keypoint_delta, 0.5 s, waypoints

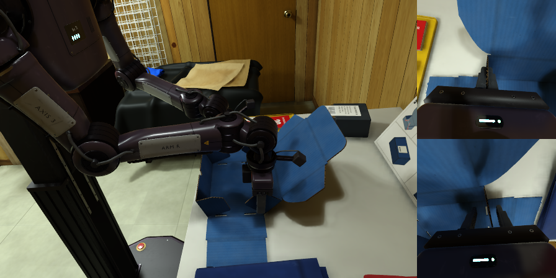R 54 554 530, -7 100 1, -8 0 -100, 44. L 85 557 762, 58 81 -5, -7 -1 -100, 3. Base. Camera 1405, -8 54 84, 99 15 0

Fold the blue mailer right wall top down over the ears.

R500500499497500461504500541 L495503500507494505507494496
